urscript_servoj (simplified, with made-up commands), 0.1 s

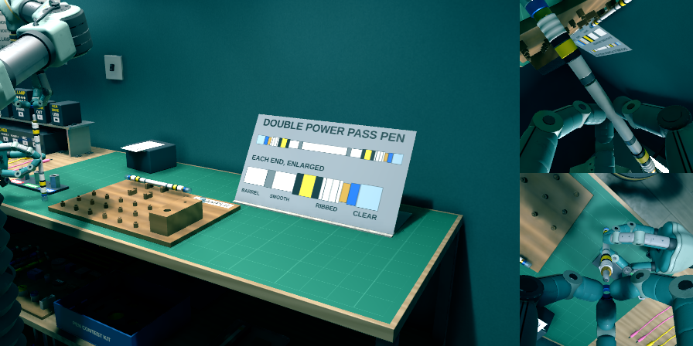R joints 109 -10 -85 65 -116 122 116, 465 142 244, 0 0 -100, -16 99 0, 8, tips 0 -12 131, 11 6 132, -11 6 131. L joints 72 68 -111 122 -100 -32 89, 457 143 117, 53 -85 1, 85 53 0, 5, tips 0 16 147, 5 -6 143, -6 -6 144. Torso joints 290. Base. Camera -281 -974 446, 82 50 -29, 52 -85 0
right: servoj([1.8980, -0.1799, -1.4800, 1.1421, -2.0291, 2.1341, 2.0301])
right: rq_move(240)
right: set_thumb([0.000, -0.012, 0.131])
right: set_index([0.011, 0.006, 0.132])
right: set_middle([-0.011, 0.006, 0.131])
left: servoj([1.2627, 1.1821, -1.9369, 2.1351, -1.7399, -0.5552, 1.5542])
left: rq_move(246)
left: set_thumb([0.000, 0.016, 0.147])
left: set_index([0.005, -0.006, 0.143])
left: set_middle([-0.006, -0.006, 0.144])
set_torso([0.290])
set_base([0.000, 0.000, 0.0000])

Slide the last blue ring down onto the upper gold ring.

right: servoj([1.8853, -0.1792, -1.4816, 1.1493, -2.0343, 2.1247, 2.0385])
right: rq_move(255)
right: set_thumb([0.000, -0.007, 0.128])
right: set_index([0.003, 0.002, 0.126])
right: set_middle([-0.003, 0.002, 0.125])
left: servoj([1.2608, 1.1817, -1.9402, 2.1315, -1.7414, -0.5539, 1.5573])
left: rq_move(255)
left: set_thumb([0.000, -0.004, 0.136])
left: set_index([-0.009, 0.005, 0.132])
left: set_middle([0.009, 0.005, 0.132])
set_base([0.000, 0.000, -0.0002])
